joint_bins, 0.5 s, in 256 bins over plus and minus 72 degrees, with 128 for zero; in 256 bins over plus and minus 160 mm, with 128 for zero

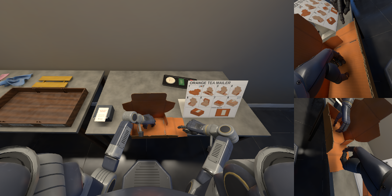R joints -1 -6 41 102 47 -94 -93, 346 -280 859, 15 2 -99, 56 82 10, 0, tips 33 78 94, 29 110 121, 5 40 64, -10 38 58, -22 38 55. L joints -57 7 39 87 25 -69 -55, 396 -16 818, 0 0 -100, -37 93 0, 31, tips 15 -23 124, 21 -70 125, 4 -70 125, -12 -71 121, -28 -72 109. Torso joints 671. Base. Head 0 52. Camera 106 0 1526, 62 0 -78, 0 -100 0

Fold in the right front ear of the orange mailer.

132 110 128 137 137 126 111 0 128 128 128 128 128 128 128 128 128 128 128 128 128 128 128 128 128 128 128 128 128 128 44 127 127 128 128 128 128 128 128 128 128 128 128 128 128 128 128 128 128 128 128 128
